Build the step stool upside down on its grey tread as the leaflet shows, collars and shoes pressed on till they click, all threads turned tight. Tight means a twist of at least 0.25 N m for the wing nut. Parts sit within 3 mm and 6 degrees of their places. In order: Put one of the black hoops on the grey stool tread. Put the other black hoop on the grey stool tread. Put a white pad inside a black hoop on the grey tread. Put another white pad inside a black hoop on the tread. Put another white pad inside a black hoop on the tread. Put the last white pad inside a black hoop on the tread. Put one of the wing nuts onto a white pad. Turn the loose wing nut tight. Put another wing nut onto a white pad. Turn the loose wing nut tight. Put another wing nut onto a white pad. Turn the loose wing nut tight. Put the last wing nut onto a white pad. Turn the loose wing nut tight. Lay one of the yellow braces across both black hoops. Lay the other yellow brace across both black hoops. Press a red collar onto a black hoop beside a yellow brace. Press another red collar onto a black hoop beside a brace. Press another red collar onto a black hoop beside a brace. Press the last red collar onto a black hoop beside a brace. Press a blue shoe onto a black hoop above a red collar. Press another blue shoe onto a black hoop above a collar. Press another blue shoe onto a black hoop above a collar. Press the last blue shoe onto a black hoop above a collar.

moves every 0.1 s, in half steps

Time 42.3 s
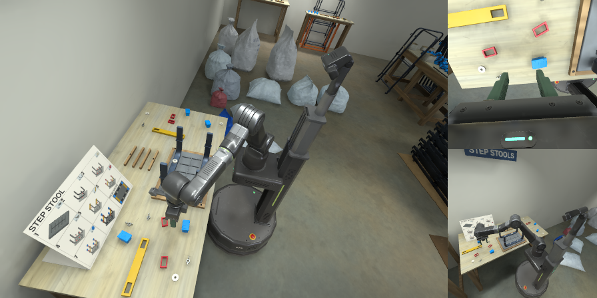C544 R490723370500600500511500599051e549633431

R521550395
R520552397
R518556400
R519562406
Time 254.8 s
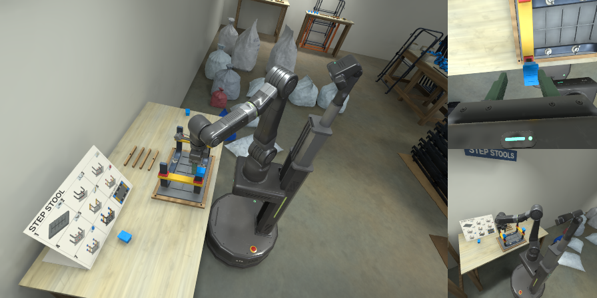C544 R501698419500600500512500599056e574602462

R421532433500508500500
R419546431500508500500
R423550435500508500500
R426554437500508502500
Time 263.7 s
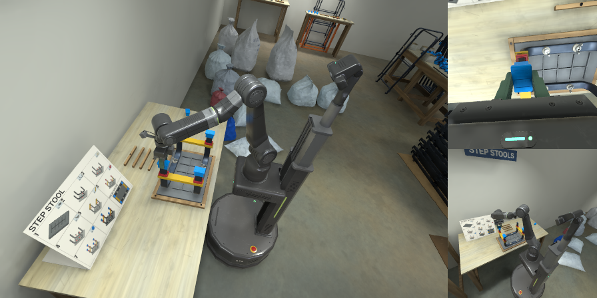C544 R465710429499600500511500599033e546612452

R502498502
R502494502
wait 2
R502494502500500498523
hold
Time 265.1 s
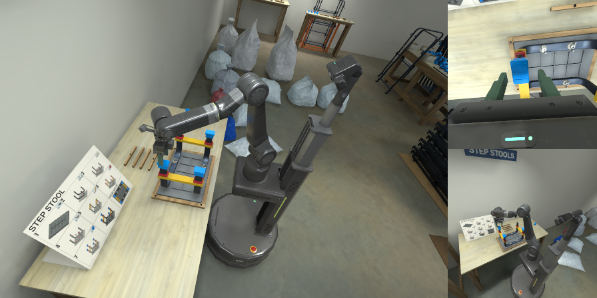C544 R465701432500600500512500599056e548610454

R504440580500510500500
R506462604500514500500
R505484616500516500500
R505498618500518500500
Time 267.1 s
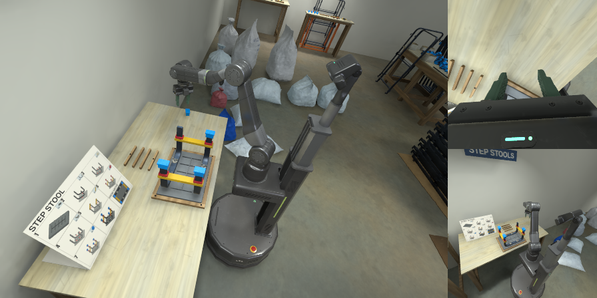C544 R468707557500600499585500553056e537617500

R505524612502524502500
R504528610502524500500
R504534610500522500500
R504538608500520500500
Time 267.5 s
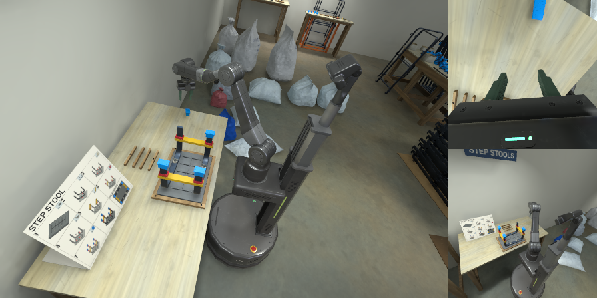C544 R469714582500600499593500538056e531627515

R504544604502520500500
R504552600502518500500
R503562594502516502500
R504572586502514502500
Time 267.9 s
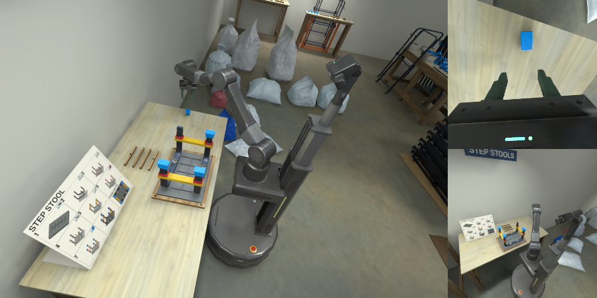C544 R470727603500600500597500525056e525642531

R504578568502510500500
R502578544500506500500
R500564524500504502500
R501546510502504502500
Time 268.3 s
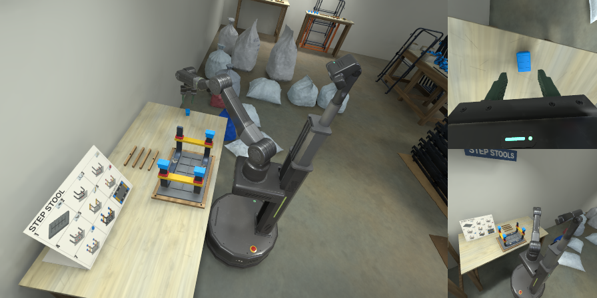C544 R470743613500600499598500520056e521656540

R502526502
hold
R502500498
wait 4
R502496496
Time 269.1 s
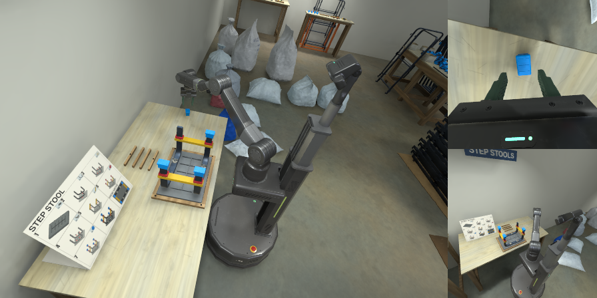C544 R470745613500600500598500520056e521657541

R501496494
hold
hold
hold
R504522500
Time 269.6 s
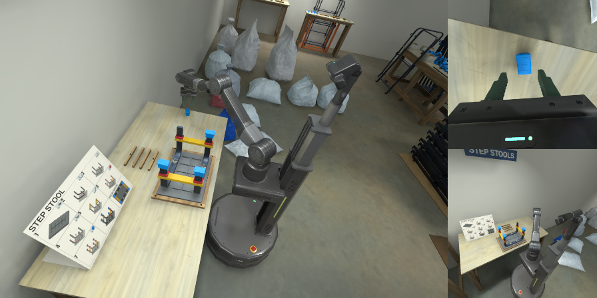C544 R470745612500600500598500520056e521657540

R506548499
R506562499
R504558500500498500500
R504548500
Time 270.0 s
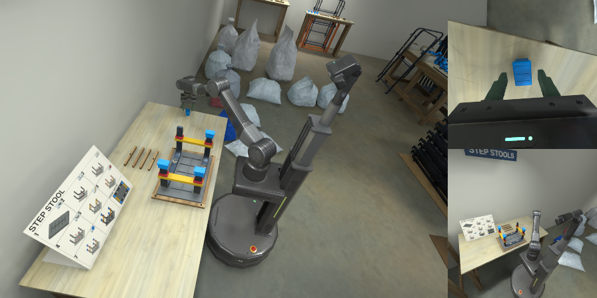C544 R471759613500600500598500521056e519662542

R502534500
R502518498
R502504498
hold
hold
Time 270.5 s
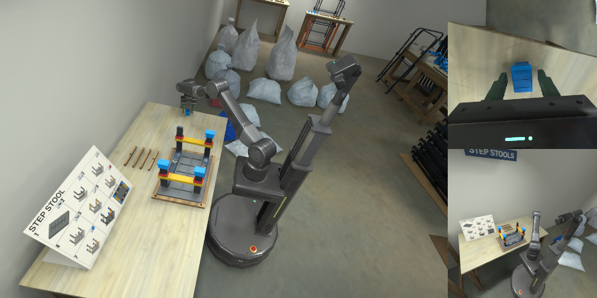C544 R471762613500600500598500521056e518664543

R502498498500500500460
R502498498500500500460
R500498498500500500460
hold
R502498498500500500460
R502498498500500500467
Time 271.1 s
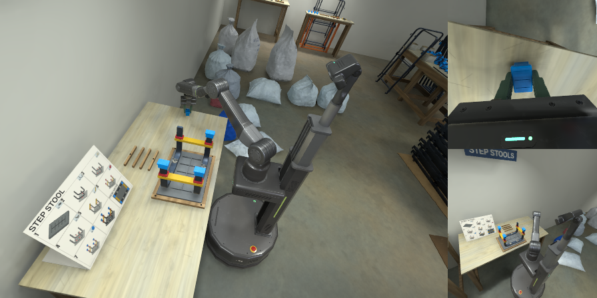C544 R471762613500600500598500521033e518664543

R502494498
R502472498
R501448492
R500428462500492500500
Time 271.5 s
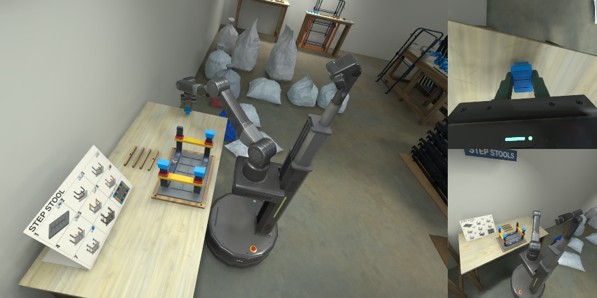C544 R471759613500600500598500521033e519661542

R501420428500484500500
R499416408500478500500
R500424400500472500500
R498430398500468500500
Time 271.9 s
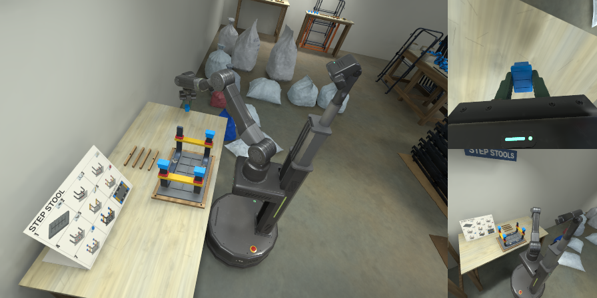C544 R470740594500600500593500536033e523642529

R500432396500466500500
R500432396498464498500
R500432396498462498500
R500434394500460500500
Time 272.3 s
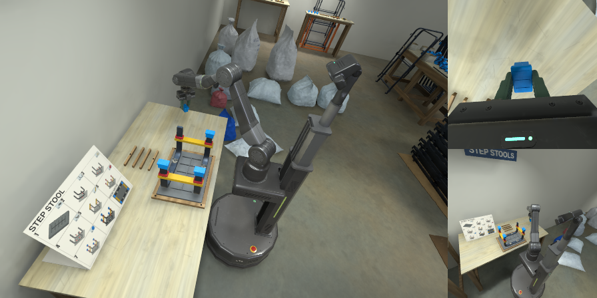C544 R470726572500600500580500560033e529627513

R500436394500460500500
R500436394498460500500
R498438394498458500500
R498438394500458500500
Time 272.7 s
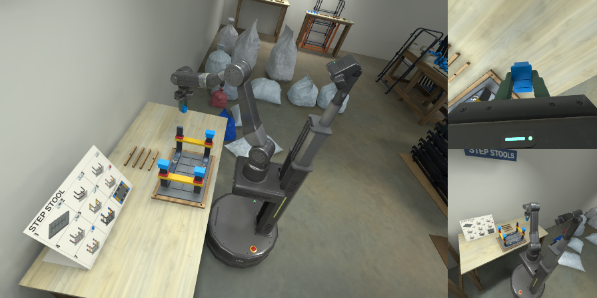C544 R469714552500600500561500579033e538616498

R500438392500460500500
R500440392498462500500
R500442392498464500500
R498444392500466500500
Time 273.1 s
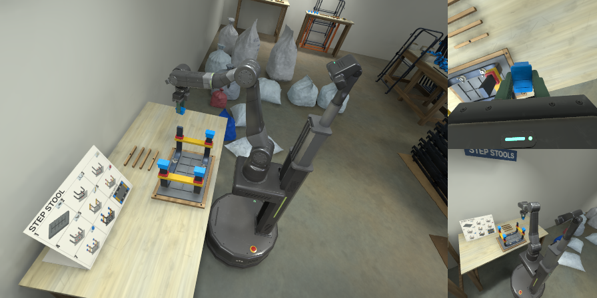C544 R469700525500600500532500595033e547610486

R500448392500470500500
R500458400498474500500
R500472416498480500500
R501494444500488498500
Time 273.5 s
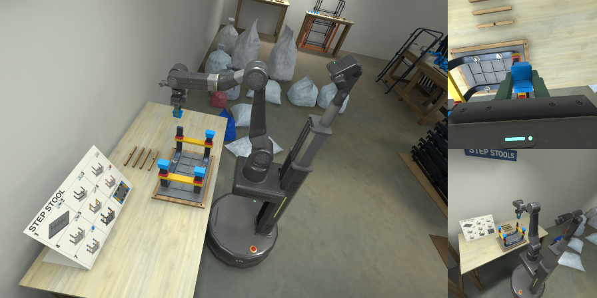C544 R468691506500600500514500599033e554607478

R501512472
R501512490
R502504498498500502500
hold
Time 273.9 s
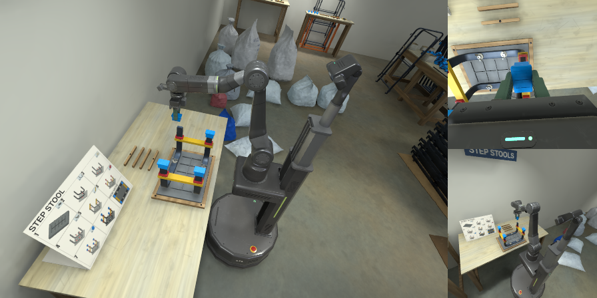C544 R468693500500600500510500599033e554607477

hold
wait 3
R502500502
hold
hold
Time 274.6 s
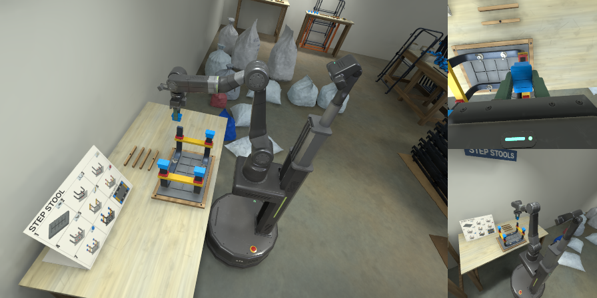C544 R468693500500600500510500599033e554607477

R502498500
hold
R508506499
R520520498
R526530498500502500500
R524534498
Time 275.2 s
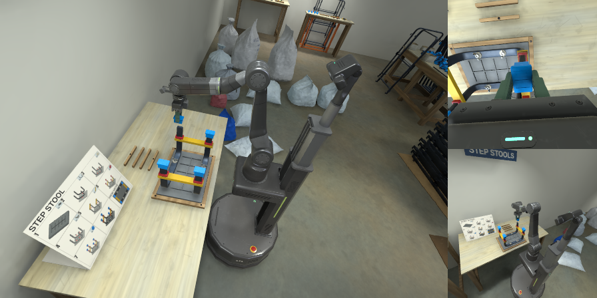C544 R471697500500600500511500599033e555606477

R514534499
R506530499
R502526500
R502522500
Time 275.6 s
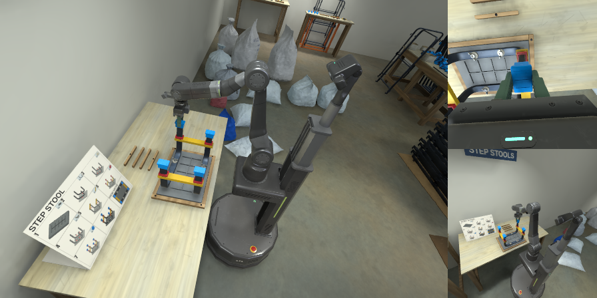C544 R473704500500600500511500599033e554606477

R502518500
R502518500
R502518500
R502518500
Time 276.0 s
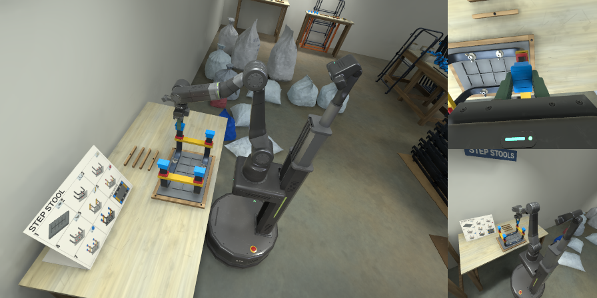C544 R473708500500600500511500599033e552607477

R502518500
R502518500
R502522500
R502530500
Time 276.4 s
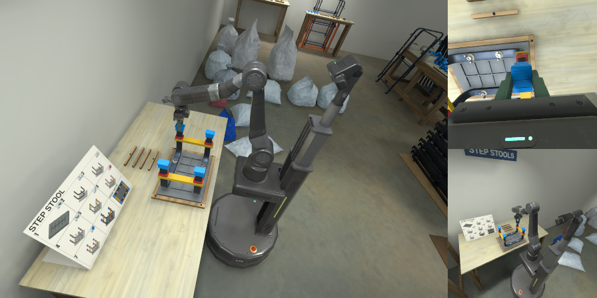C544 R473710500499600500511500599033e551607477

R502532500
hold
hold
R502514500
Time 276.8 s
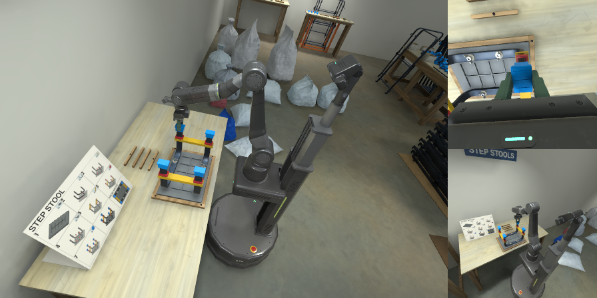C544 R473710500499600500511500599033e551607477

R502498500
R502494500
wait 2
R502494500500500500537
hold
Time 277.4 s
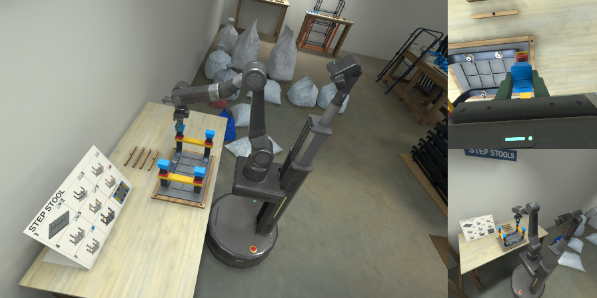C544 R473710500499600500511500599033e552607477

hold
hold
hold
hold
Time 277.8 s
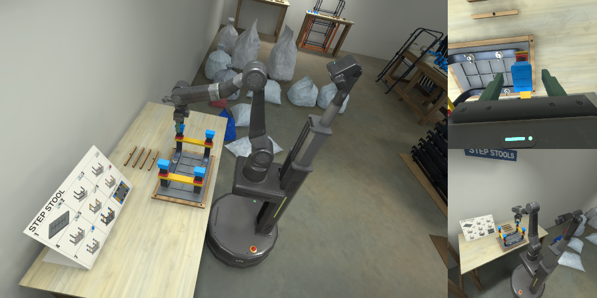C544 R473709500499600500511500599070e552607477

R502488500
R502468500
R502444500
R502420500
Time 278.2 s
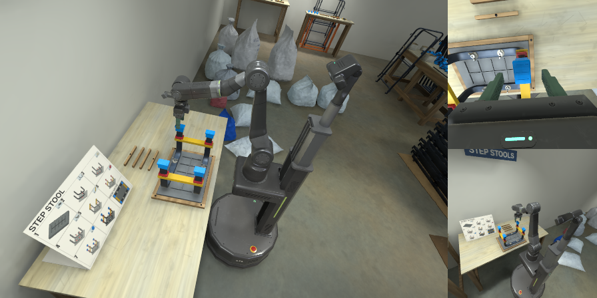C544 R473701500500600500511500599070e554606477

R502410500
R504416500
R502434500
R502454500
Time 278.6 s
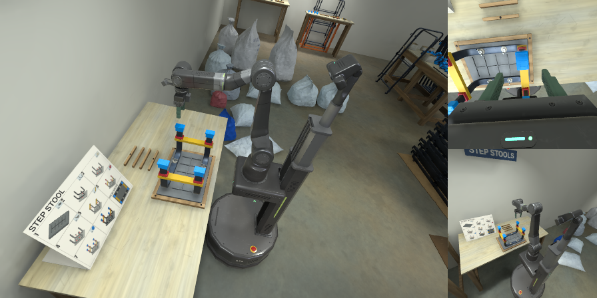C544 R473685500499600500511500599070e560605476

R500472500
hold
hold
hold
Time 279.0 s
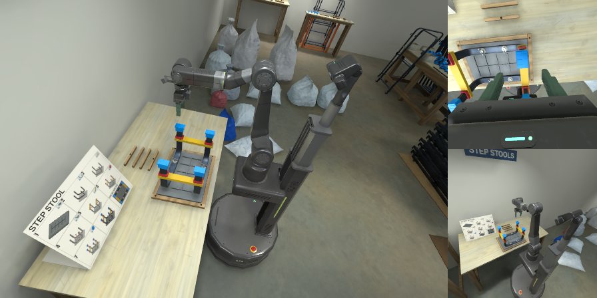C544 R473682500500600500511500599070e561604476

hold
hold
hold
hold
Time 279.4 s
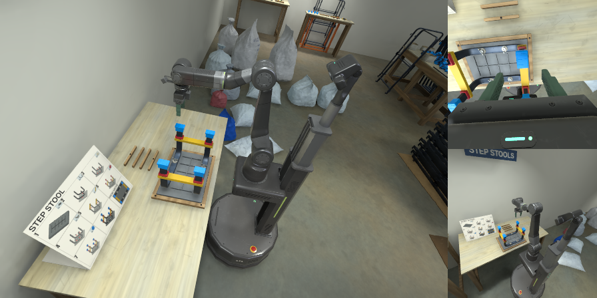C544 R473682500500600500511500599070e561604476

hold
hold
hold
hold
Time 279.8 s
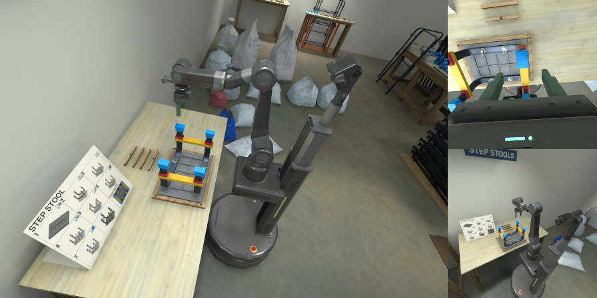C544 R473682500500600500511500599070e561604476

done
